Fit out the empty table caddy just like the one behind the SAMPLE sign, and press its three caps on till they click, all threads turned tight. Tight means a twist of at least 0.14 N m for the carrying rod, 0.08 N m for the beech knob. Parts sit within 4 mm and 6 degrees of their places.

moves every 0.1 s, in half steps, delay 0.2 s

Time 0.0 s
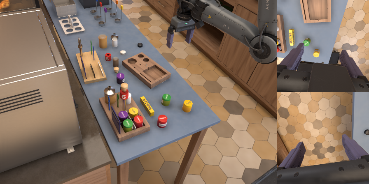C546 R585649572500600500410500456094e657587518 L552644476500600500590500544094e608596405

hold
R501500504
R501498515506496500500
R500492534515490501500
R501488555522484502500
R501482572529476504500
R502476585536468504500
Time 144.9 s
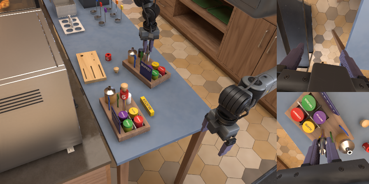C546 R519676506500600500405500469021e512561566 L572669361500600500462500592094e647620412

R500500500500438500500
R500500500500472500500
R500500500
R500500500500500500500
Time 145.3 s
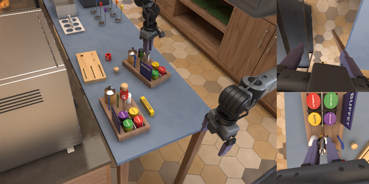C546 R519676506500600500437500422021e511560565 L572669361500600500462500592094e647620412

hold
hold
R500500500500500500479
hold
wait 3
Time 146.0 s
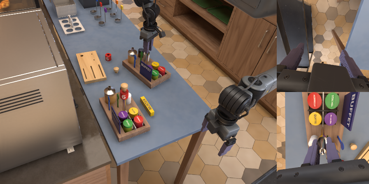C546 R519676506500600500438500422021e511560565 L572669361500600500462500592094e647620412

hold
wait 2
R499500498500518500500
R499500498500548500500
R499500498500576500500
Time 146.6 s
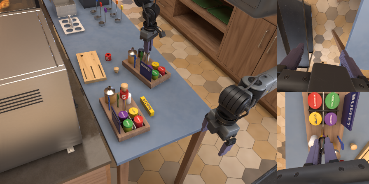C546 R519676506500600500436500423014e511560565 L572669361500600500462500592094e647620412

R499500498500598500500
R499500498500610500500
R499500498500616500500e503504501
R499500498500616500500
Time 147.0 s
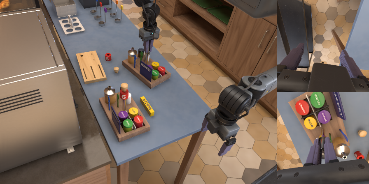C546 R519676506500600500403500474014e512562566 L572669361500600500462500592094e647620412

R499500498500616500500
R499500498500616500500
R499500498500614500500
R499500498500614500500e503502501
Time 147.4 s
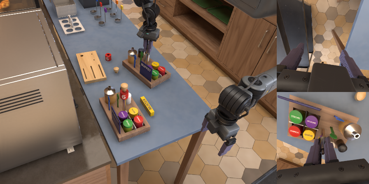C546 R519676506500600500413500549014e513562567 L572669361500600500462500592094e647620412

R499500498500614500500
R499500498500614500500
R499500498500616500500
R499500498500616500500e501502502
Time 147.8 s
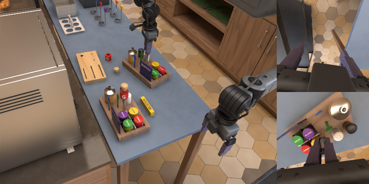C546 R519676506500600500491500600014e515564568 L572669361500600500462500592094e647620412

R499500498500616500500
R499500498500614500500
R499500498500614500500
R499500498500616500500
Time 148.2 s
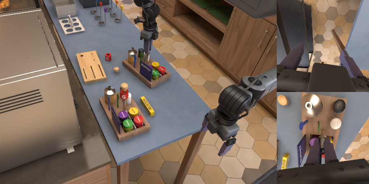C546 R519676506500600500571500571014e516564569 L572669361500600500462500592094e647620412

R499500498500616500500e503502501
R499500498500614500500
R499500498500614500500
R499500498500614500500
